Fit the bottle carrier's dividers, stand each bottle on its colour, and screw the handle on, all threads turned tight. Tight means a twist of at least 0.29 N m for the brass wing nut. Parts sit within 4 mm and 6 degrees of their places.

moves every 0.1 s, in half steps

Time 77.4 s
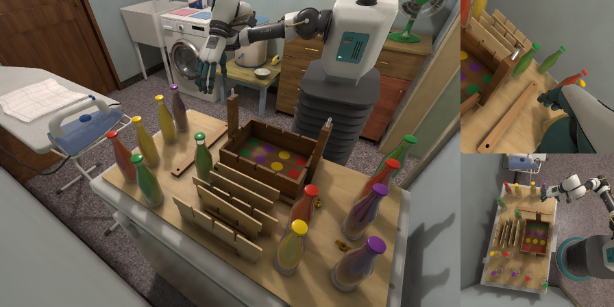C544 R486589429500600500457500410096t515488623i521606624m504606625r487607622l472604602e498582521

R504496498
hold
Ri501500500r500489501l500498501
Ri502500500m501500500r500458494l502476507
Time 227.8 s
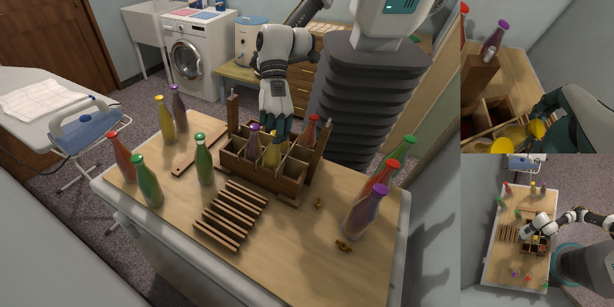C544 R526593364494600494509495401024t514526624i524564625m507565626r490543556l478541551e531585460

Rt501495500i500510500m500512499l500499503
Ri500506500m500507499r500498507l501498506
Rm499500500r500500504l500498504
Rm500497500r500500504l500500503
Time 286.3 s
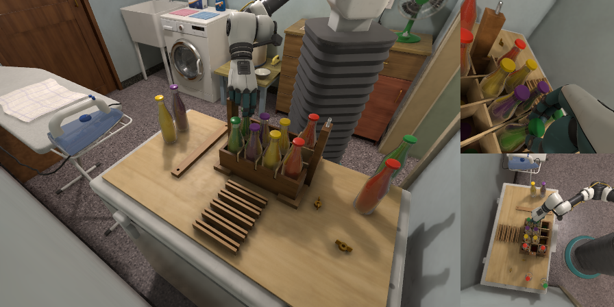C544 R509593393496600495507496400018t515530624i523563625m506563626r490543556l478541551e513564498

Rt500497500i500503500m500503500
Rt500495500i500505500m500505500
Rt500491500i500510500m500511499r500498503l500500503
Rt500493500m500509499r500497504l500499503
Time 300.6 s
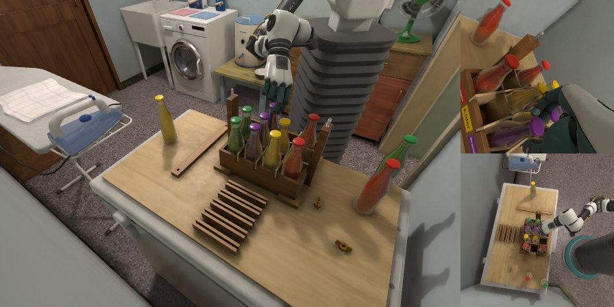C544 R530592398479597489508491401037t515521624i524573625m506573625r490540566l479539560e529582498

R513444485501500497500
R521430470502502495500t500499500i500501500m500501500
R536428445501502493500
R554438426502502490500
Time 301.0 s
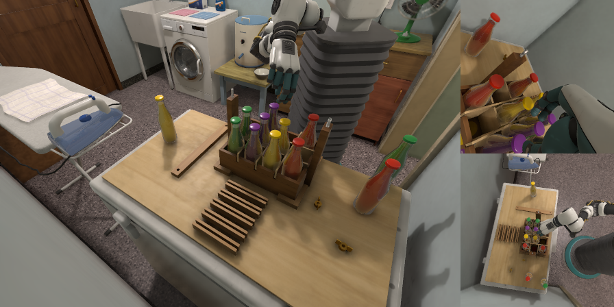C544 R534580392482598490507491401038t515520624i524574625m506574625r490540566l479539560e536582484

R570452414504504489500
R577464411506508490500
R581476413508510494500
R583484417508512494500
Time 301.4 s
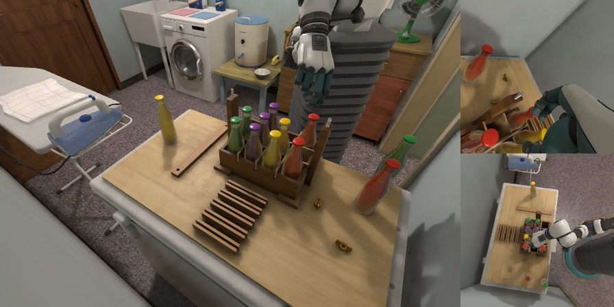C544 R549573374489599495502495400039t515520624i524574625m506574625r490540566l479539560e564579457

R584492421508514494500
R584498421508514494500
R589508421506514495500
R588516423504512494500
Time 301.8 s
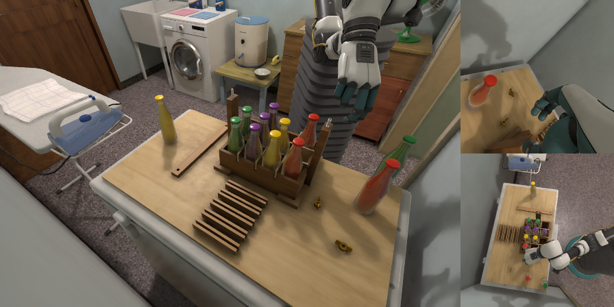C544 R566573357494600502492502400039t515520624i524574625m506574625r490540566l479539560e583567445

R588528428499512494500
R582538435495512494500
R575548443493510494500
R564552452493508494500
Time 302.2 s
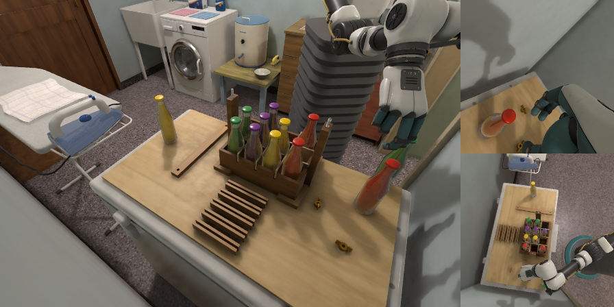C544 R584580343498600502485502401039t515520624i524574625m506574625r490540566l479539560e594558440

R541546470
R522536485496504497500
R506518495
hold
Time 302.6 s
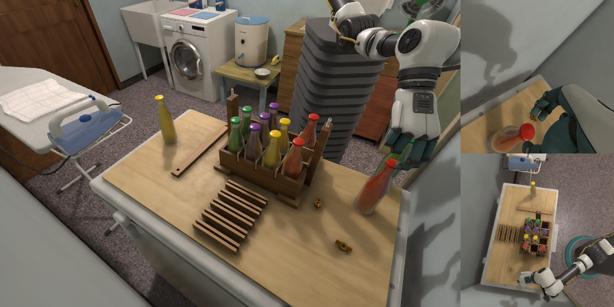C544 R590588338500600500482500402039t515520624i524574625m506574625r490540566l479539560e596556440

hold
hold
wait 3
R500496504
hold
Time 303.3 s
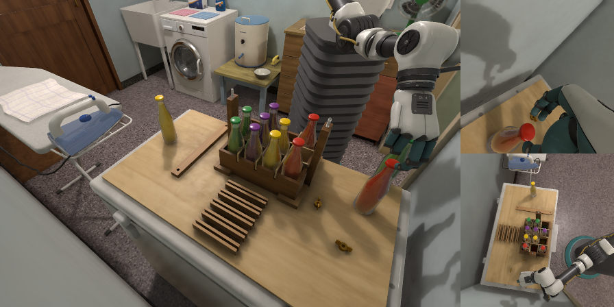C544 R589588338500600500482500402039t515520624i524574625m506574625r490540566l479539560e596557440

hold
hold
R502510504
R502522504
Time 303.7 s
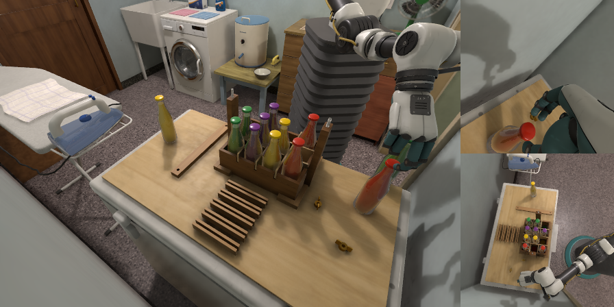C544 R589590338500600500482500402039t515520624i524574625m506574625r490540566l479539560e596557440

R502530504
R503526501t500504500i500496500m500495500
R504516503
R502506504i500496500m500495500
